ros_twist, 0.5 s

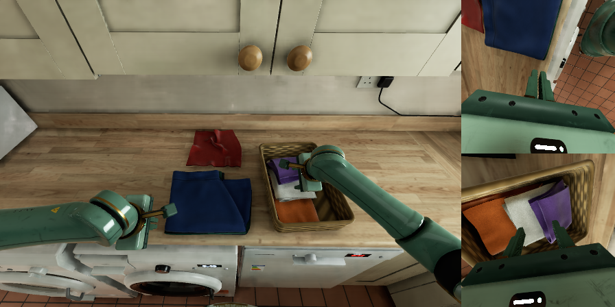R 504 -230 1047, 47 2 -88, 88 3 47, 56. L 322 209 1086, 37 0 -93, -93 -1 -37, 5. Base. Head 0 46. Camera 99 0 1583, 70 0 -72, 0 -100 0

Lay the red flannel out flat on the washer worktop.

right_twist: {linear: {x: -0.028, y: -0.001, z: 0.053}, angular: {x: 0.00, y: 0.00, z: 0.00}}
right_gripper: {position: 0.056}
left_twist: {linear: {x: 0.000, y: 0.000, z: 0.000}, angular: {x: 0.00, y: 0.00, z: 0.00}}
left_gripper: {position: 0.007}
cmd_vel: {linear: {x: 0.000, y: 0.000}, angular: {z: 0.000}}
head: {pan: 0.00, tilt: 0.00}
